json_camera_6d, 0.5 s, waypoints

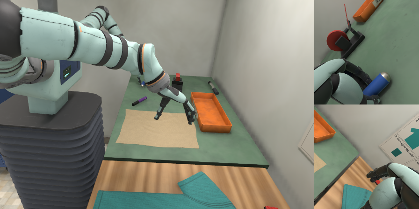R 49 41 590, -6 87 49, 100 8 0, 81, tips 13 -10 103, 18 89 104, 3 90 105. L -92 -142 1317, -6 87 48, -99 -10 6, 19, tips 13 -22 104, 18 -54 105, 4 -53 105. Base. Camera 1357, 6 -87 -49
{"right": {"position": [0.049, 0.041, 0.590], "rotation": [0.041, -0.485, 0.874, 0.997, 0.076, -0.004], "gripper": 0.081, "thumb": [0.013, -0.010, 0.103], "index": [0.018, 0.089, 0.104], "middle": [0.003, 0.090, 0.105]}, "left": {"position": [-0.092, -0.142, 1.317], "rotation": [-0.100, 0.477, -0.873, -0.993, -0.100, 0.060], "gripper": 0.019, "thumb": [0.013, -0.022, 0.104], "index": [0.018, -0.054, 0.105], "middle": [0.004, -0.053, 0.105]}, "base": [0.000, 0.000, 0.000]}

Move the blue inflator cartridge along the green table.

{"right": {"position": [0.049, 0.041, 0.590], "rotation": [0.041, -0.486, 0.873, 0.997, 0.075, -0.005], "gripper": 0.081, "thumb": [0.013, -0.010, 0.103], "index": [0.018, 0.089, 0.104], "middle": [0.003, 0.090, 0.105]}, "left": {"position": [-0.092, -0.143, 1.317], "rotation": [-0.100, 0.477, -0.873, -0.993, -0.100, 0.060], "gripper": 0.003, "thumb": [0.014, -0.033, 0.102], "index": [0.018, -0.048, 0.104], "middle": [0.004, -0.051, 0.105]}, "base": [0.000, 0.000, 0.000]}
